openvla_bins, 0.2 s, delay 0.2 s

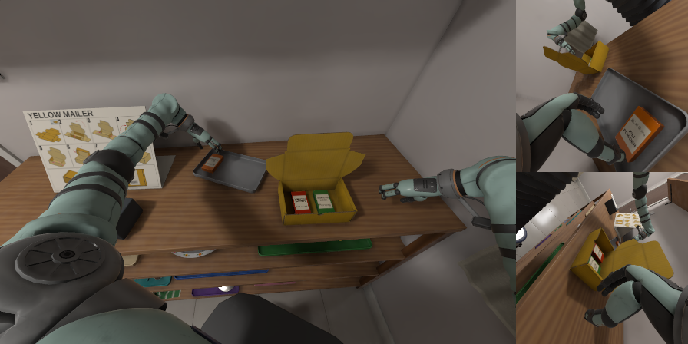R 382 72 519, 11 39 91, -95 -21 21, 35, tips 13 16 104, 17 63 106, 3 63 105. L -193 -91 735, 12 50 86, -93 -24 27, 65, tips 13 0 105, 18 -78 105, 3 -78 106. Base. Head 24 43. Camera 1420, -3 -68 -73

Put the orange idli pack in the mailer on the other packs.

128 128 128 128 128 128 110 128 128 128 128 128 128 128 128 128 129 142 141 128 128 130 206 128 128 128 128 128 128 128 128 128 128 128 128 128 128
